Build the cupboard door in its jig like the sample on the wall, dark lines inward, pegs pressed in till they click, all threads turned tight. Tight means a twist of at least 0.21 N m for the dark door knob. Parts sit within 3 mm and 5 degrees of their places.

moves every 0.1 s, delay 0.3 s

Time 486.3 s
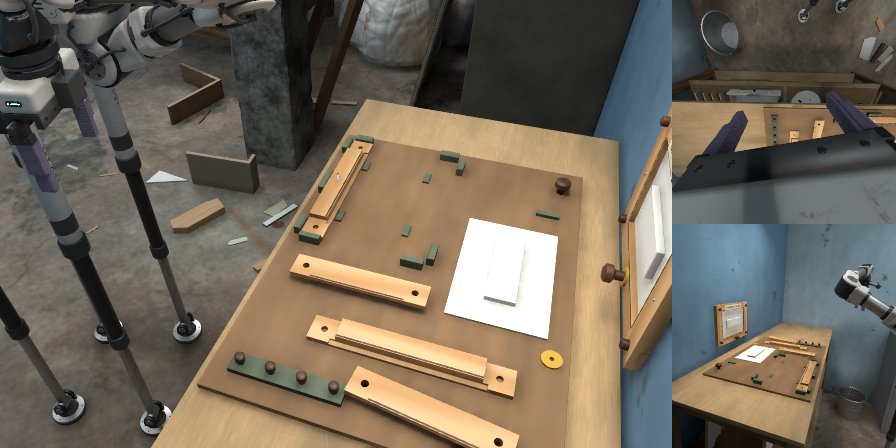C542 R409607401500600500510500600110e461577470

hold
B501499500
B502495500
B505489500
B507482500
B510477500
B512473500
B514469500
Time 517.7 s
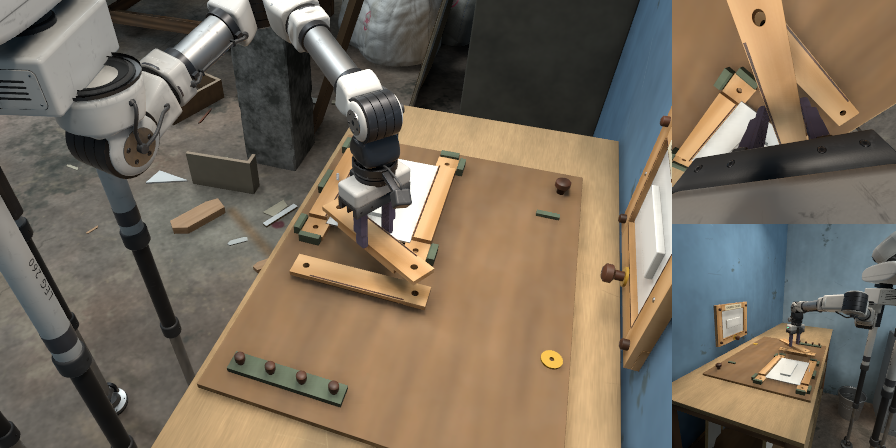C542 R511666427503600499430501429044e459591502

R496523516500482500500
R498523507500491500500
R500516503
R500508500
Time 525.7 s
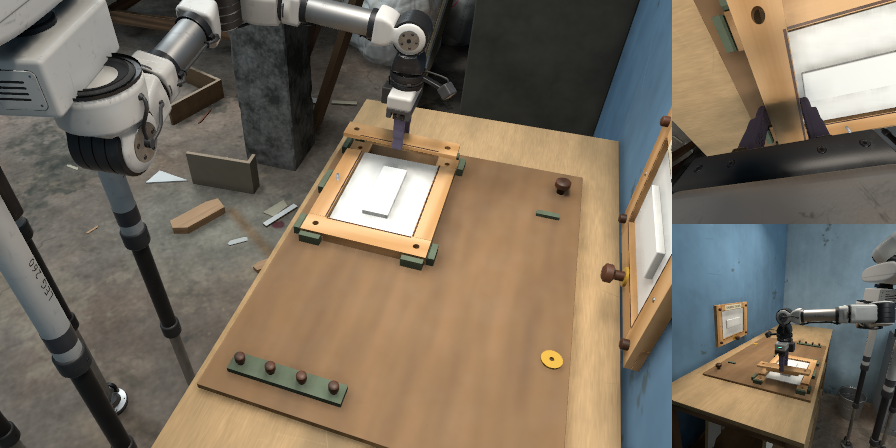C542 R531670501497600501466500406044e443602514

hold
hold
hold
hold
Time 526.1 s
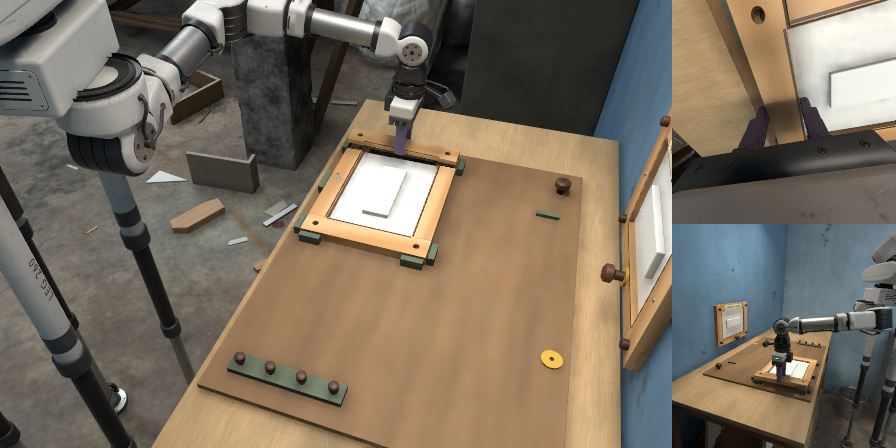C542 R532676505497600502466501406044e444605514

hold
R499500499
R499502499
R500504499
R500505499
R501503499499500500500
R502501500499500499500
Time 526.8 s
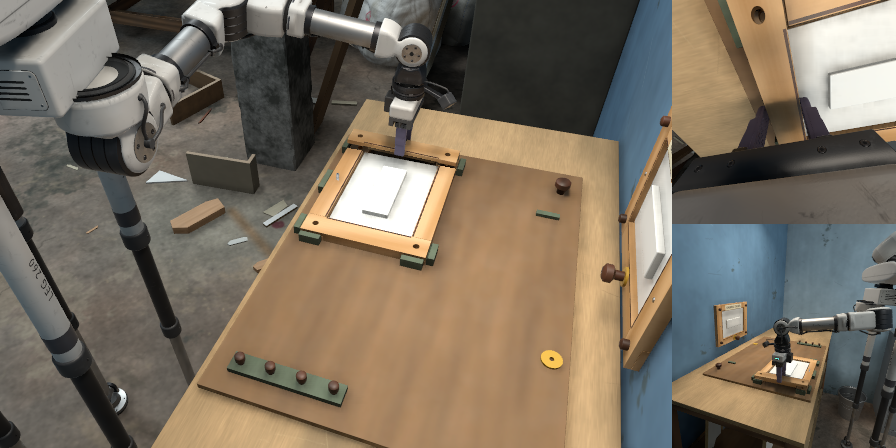C542 R532677504497600502466501406044e444605514

R502501500499500498500
R500502500499500498500
R499502499
R498503498500500499500
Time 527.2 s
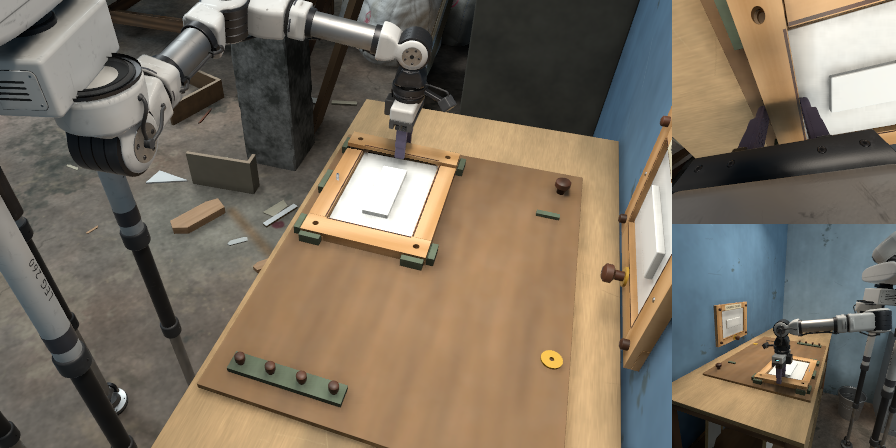C542 R532678504498600501466500406044e444606514

R499504499
R499505500
R500504500
hold
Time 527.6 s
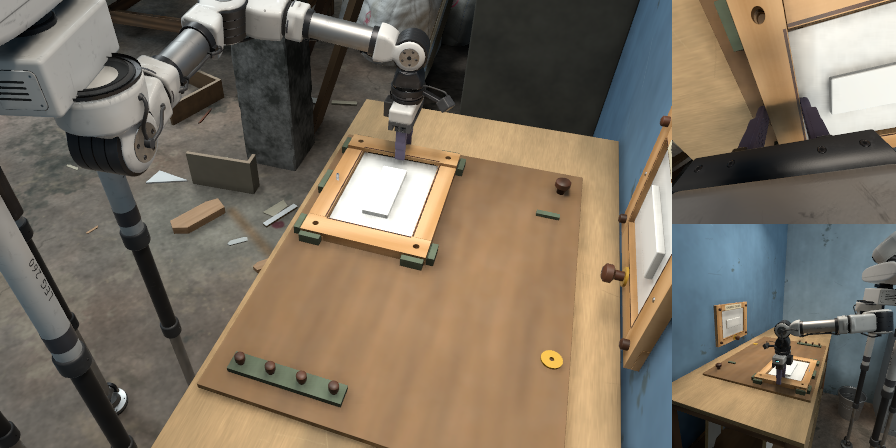C542 R532679504500600500466500406044e443607515

hold
R500500500500500500514
hold
hold
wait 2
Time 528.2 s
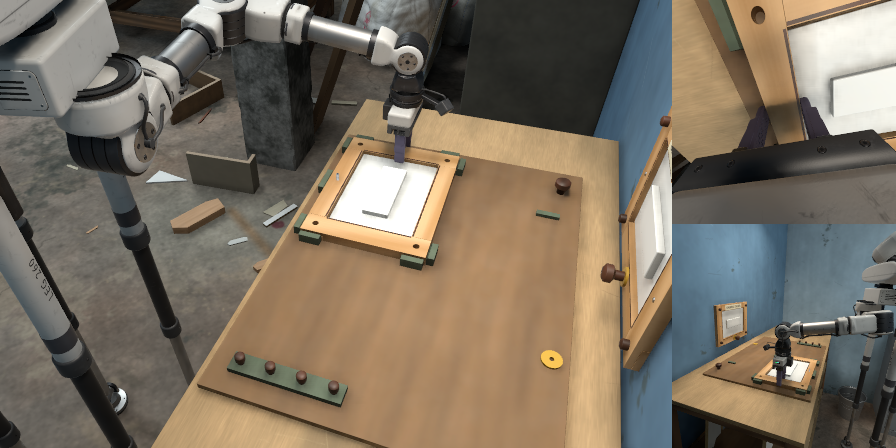C542 R532680504500600500466500406044e443608515

hold
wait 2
R500492500
R499483499
R497471493
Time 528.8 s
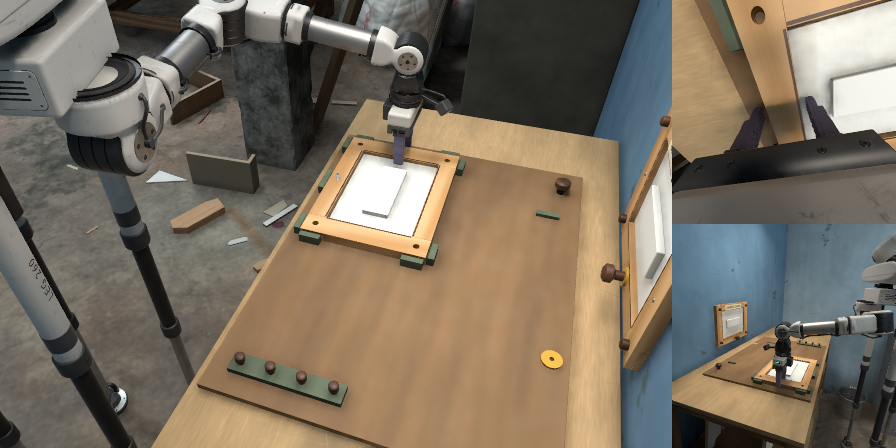C542 R532680504500600500466500406058e443608515

R493465483500499500471
R485473466
R478487450500498500500
R475496442500497500500
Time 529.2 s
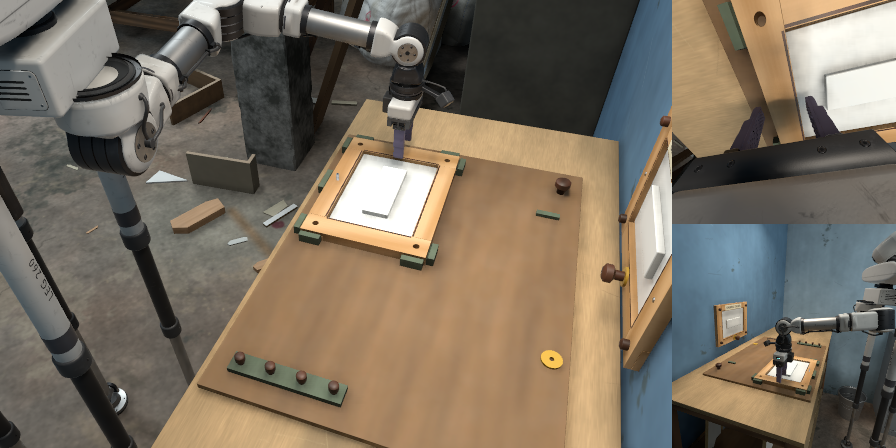C542 R530670500500600500467500406058e441602514

R474499440499497500500
R474500440499498501500
R474501439499498501500
R474501438499497500500
